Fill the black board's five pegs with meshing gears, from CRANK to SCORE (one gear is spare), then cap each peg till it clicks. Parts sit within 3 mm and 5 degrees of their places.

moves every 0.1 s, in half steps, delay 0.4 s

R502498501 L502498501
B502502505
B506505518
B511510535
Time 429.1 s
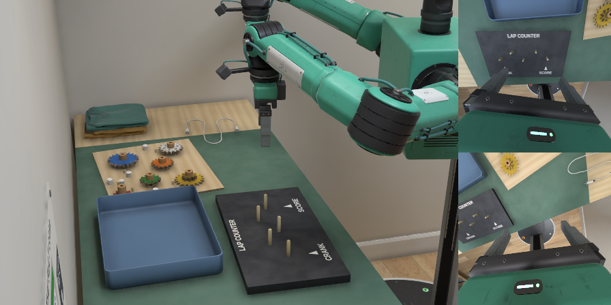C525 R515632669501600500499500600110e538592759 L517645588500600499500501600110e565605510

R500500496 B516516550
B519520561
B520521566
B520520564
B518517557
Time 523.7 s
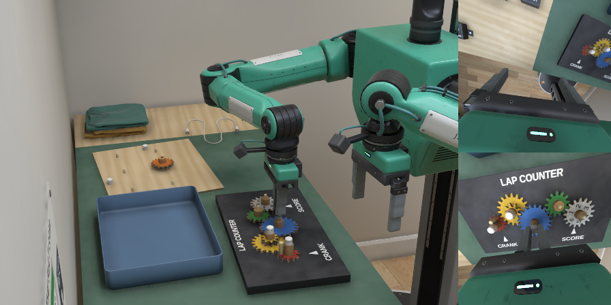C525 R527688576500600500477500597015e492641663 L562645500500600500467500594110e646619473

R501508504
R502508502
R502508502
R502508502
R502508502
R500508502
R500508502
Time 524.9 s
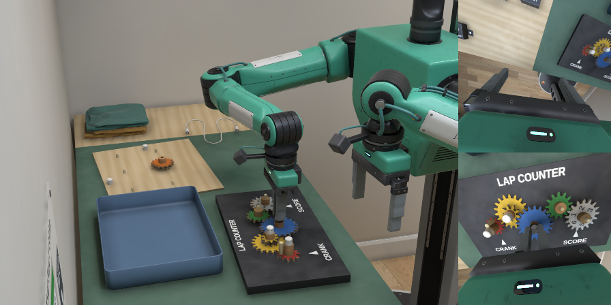C525 R527692576500600500477500597015e492643664 L562645500500600500467500594110e646619473

hold
hold
hold
hold
hold
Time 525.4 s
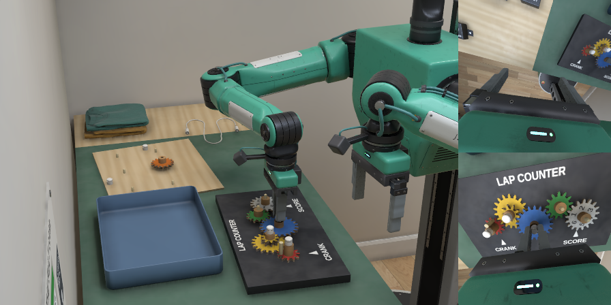C525 R527692576500600500477500597015e492643664 L562645500500600500467500594110e645619473

R502496502
hold
hold
R502496502498500500513
hold
hold
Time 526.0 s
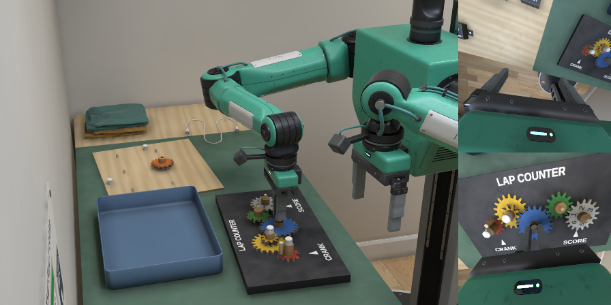C525 R527692577500600500477500597015e492643664 L562645500500600500467500594110e645619473

R500498502
hold
hold
R502496502
R502482502
R497466504
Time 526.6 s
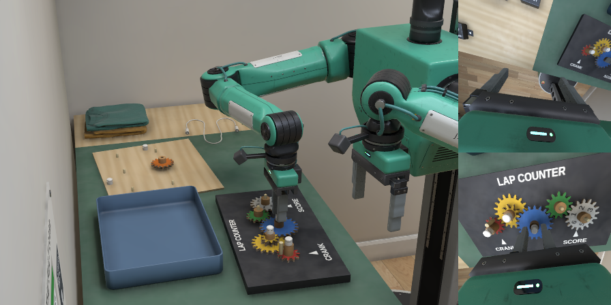C525 R527692577500600500477500597028e492643664 L562645500500600500467500594110e646619473

R479460515
R457464530
R433478544500502500500
R417490554
R410498559500502502500
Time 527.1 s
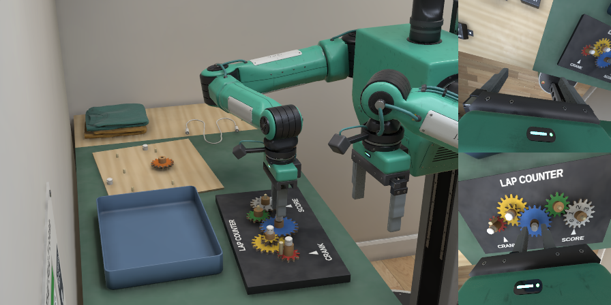C525 R526687577500600500477500597028e492641664 L562645500500600500467500594110e646619473

R410498559502502502500
R410498557502504500500
R410498557
R408498559500502500500
R408498559
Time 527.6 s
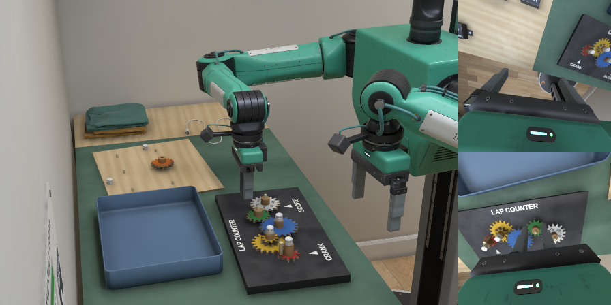C525 R506684589499600499478501598028e489637680 L562645500500600500467500594110e645619473

R408498559500502502500
R410498559
R410498559500502500500
R410498557500504500500
R410498557
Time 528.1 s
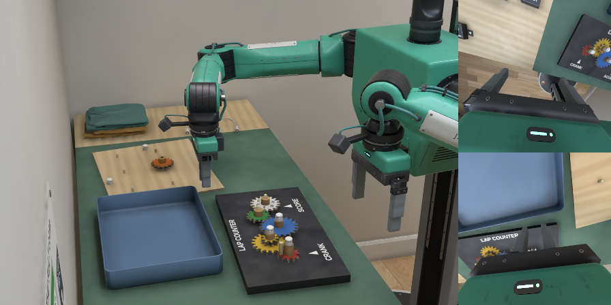C525 R481684604500600500480500598028e489636697 L562645500500600500467500594110e646619473

R410498559
R410498559502502500500
R410498557502504500503
R410500557
R410500557500502502500
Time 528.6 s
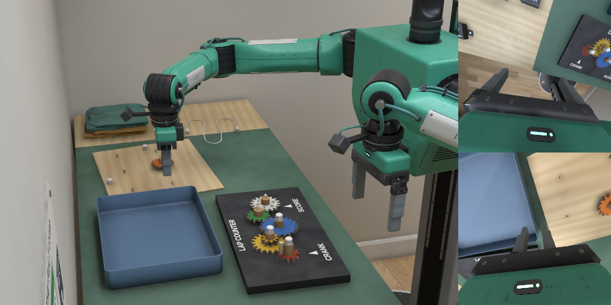C525 R456683619500600499482501598028e490635707 L562645500500600500467500594110e646619473

R415504554500502502500
R422510549500502502503
R435520541
R450526533
R468532522
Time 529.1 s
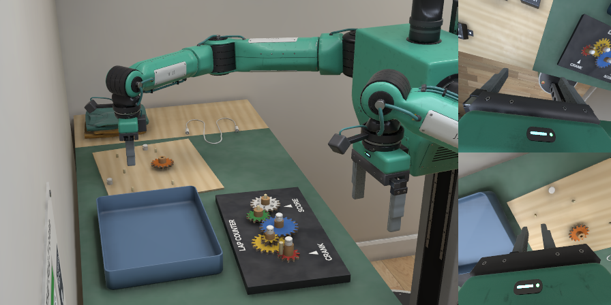C525 R431684634500600500484500599028e490634709 L562645500500600500467500594110e646620473

R482532513
R493526507500502500500
R498516502
hold
hold
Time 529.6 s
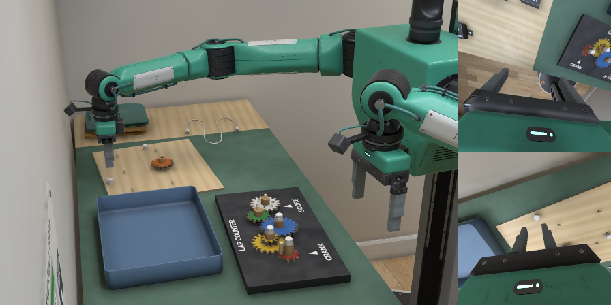C525 R417690643500600500485500599031e489635704 L562645500500600500467500594110e646620473

R504498503
hold
hold
hold
R499508504
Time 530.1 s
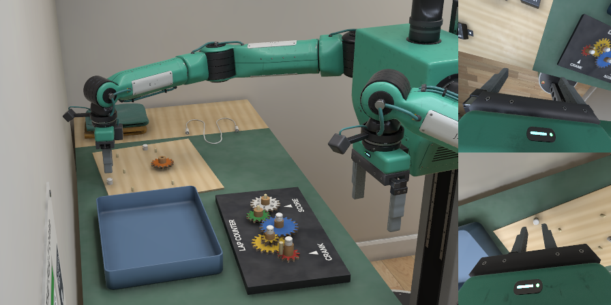C525 R416693643500600500486500599031e489637703 L562645500500600500467500594110e646620473

R499520506
R499530506
R499534506
R499530504
R502524502
R502516502
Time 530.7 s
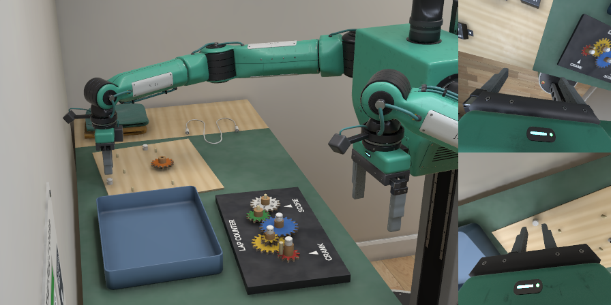C525 R416696644500600500486500599031e489638703 L562645500500600500467500594110e646620473

R502510502
R502504502
hold
R502498502500500500469
hold
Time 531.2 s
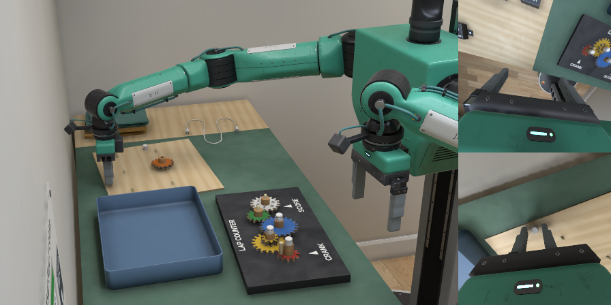C525 R415703644500600500486500599031e490641703 L562645500500600500467500594110e646620473

hold
hold
hold
hold
R502488502
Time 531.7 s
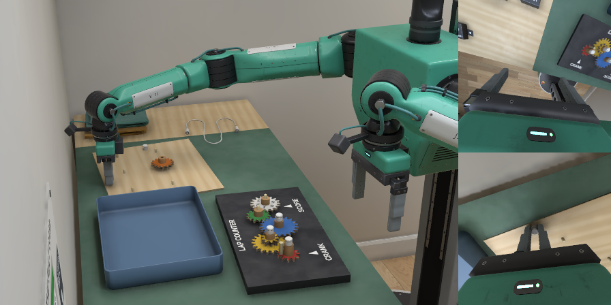C525 R415704644500600500486500599015e490642702 L562645500500600500467500594110e646620473

R502472502
R504450501
R509430497
R528426486500498500500
R559440471
R581462458500498500500
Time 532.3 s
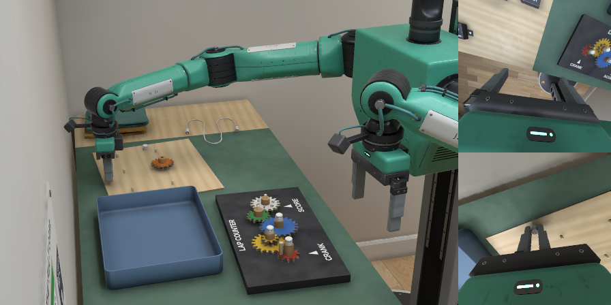C525 R415700644500600500486500599015e490641703 L562645500500600500467500594110e646620473

R590480451
R595492450500498500500
R597496448
R597496448498498498500
R597496448498496498500
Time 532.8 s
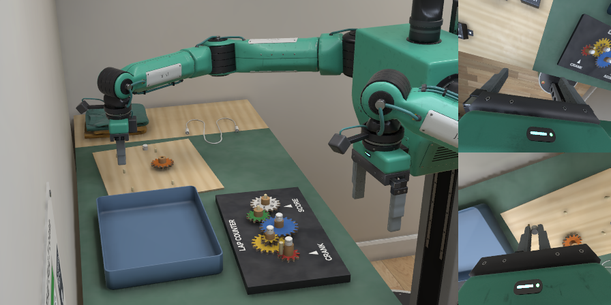C525 R429686637499600500484500599015e490634709 L562645500500600500467500594110e646620473

R597496448
R597496448
R597494448498498500500
R595494448498496500500
R595494450
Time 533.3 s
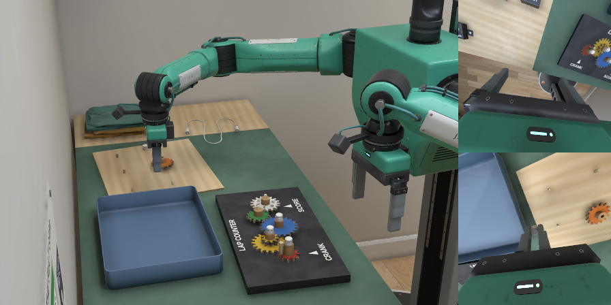C525 R454685623499600500482500598015e490635710 L562645500500600500467500594110e646619473

R595496450500498498500
R597496450
R597494448500498500500
R593494449498496500500
R586496452
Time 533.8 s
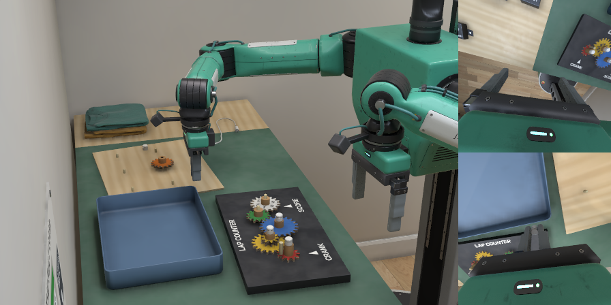C525 R480684609499600500480500598015e489637703 L562645500500600500467500594110e646619473

R577500459
R568506466500498500500
R555512474
R539520482
R524522489
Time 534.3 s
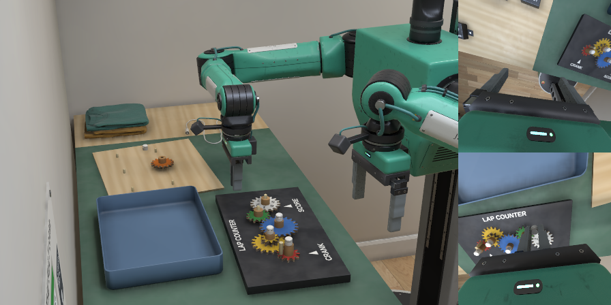C525 R504683595499600500478500598015e488637689 L562645500500600500467500594110e646619473

R510518498
R504508501
R502502502
hold
hold
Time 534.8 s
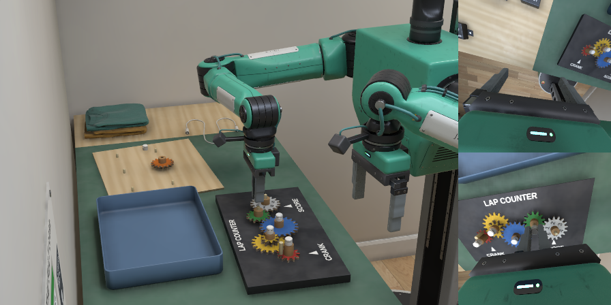C525 R515688589499600500477500597015e489640679 L562645500500600500467500594110e646619473

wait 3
R500500502
R500502502
R500506502
R502508502
R502510502
R502510502
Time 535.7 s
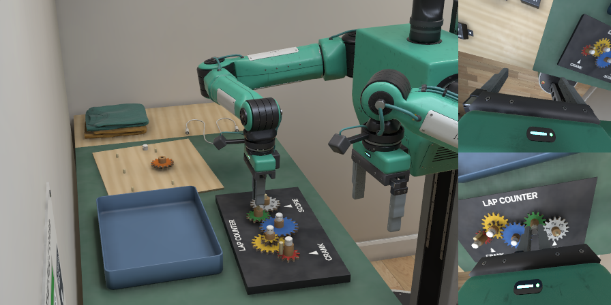C525 R515689589499600500477500597015e489641679 L562645500500600500467500594110e646619473

R502508502
R502508502
R502510502
R500510502
R500510502
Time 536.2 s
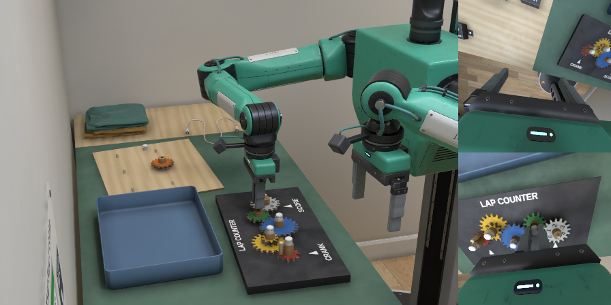C525 R515691589499600500477500597015e490642679 L562645500500600500467500594110e646619473

R500512502
hold
R500500502
hold
hold
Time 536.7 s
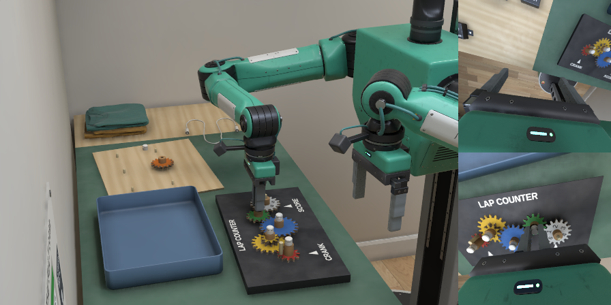C525 R515693589499600500477500597015e490643679 L562645500500600500467500594110e646619473

hold
hold
R500498502
R500496502
R500494502
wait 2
R500492502498500500513
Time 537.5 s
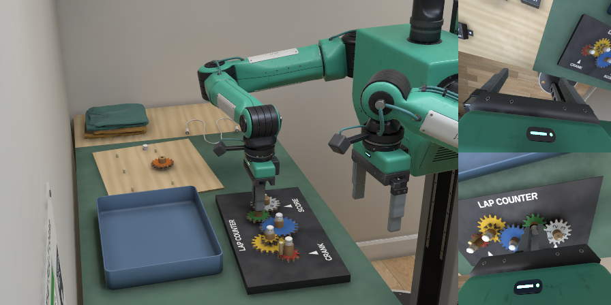C525 R515693589500600500477500597015e490643679 L562645500500600500467500594110e646619473

hold
R502496502
hold
hold
hold
R502482502
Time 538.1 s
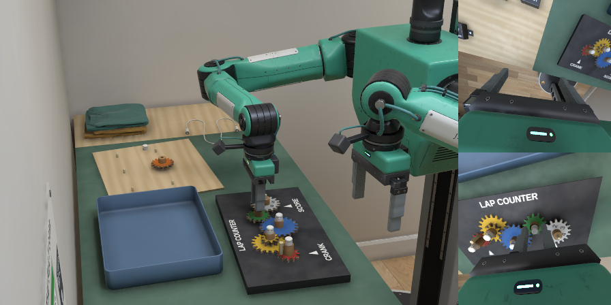C525 R515692589500600500477500597028e490643679 L562645500500600500467500594110e646619473

R499464506
R487458520500502502500
R471462542
R456476566500504500500
R445492583500506500500
R438498588500506500500
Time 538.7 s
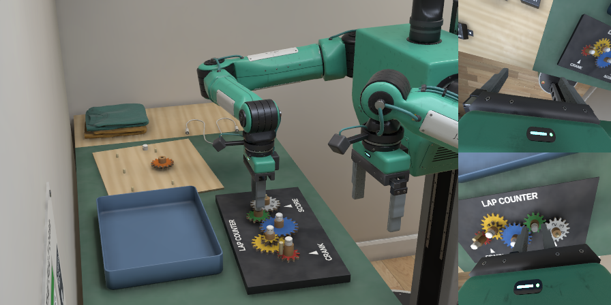C525 R515688589500600499477500597028e489641679 L562645500500600500467500594110e646619473

R438498588502506500500
R438500588502506500500
R438500588500506500500
R438498588500506500500
R438498588502506500500
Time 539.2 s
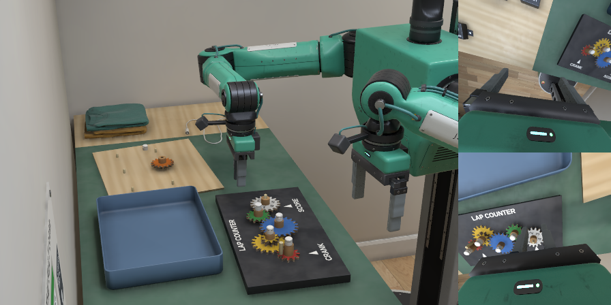C525 R503683606499600499481501598028e489638699 L562645500500600500467500594110e646619473

R438498588502506500500
R438498588500506500500
R438498588500506500500
R438498588500506500500
R438498588502508500500
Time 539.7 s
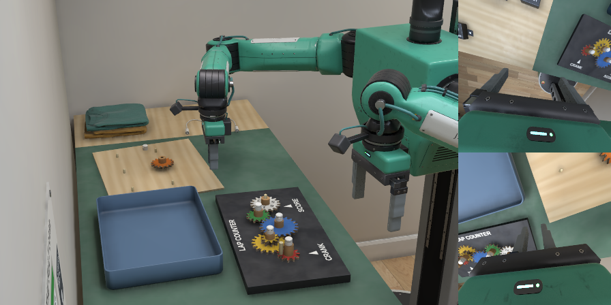C525 R486683629500600500487500599028e494637722 L562645500500600500467500594110e646619473

R438500588502508500500
R438500588500506502500
R440498588500506502500e525490538
R440498588502506500500e520490529
R438498586502506500500e518494525
